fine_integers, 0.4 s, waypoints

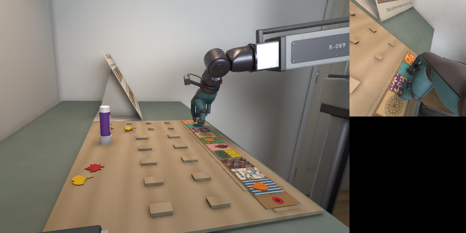R 537 -255 891, 3 14 -99, -17 -98 -14, 18, tips 17 23 104, 16 76 107, 6 36 87, -9 32 79, -18 32 71. Base. Camera 880 365 1100, -37 -89 -26, -93 36 5
53684,-25456,89061,-29910,2630,-261,1775,1709,2326,10382,1624,7585,10683,648,3617,8700,-871,3155,7866,-1827,3220,7058,0,0,0

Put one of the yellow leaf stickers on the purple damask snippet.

62393,-23159,89106,-29541,8864,-258,1640,1642,2290,10383,1703,7270,10558,642,3576,8668,-874,3143,7810,-1787,3236,7117,-3,6,-2
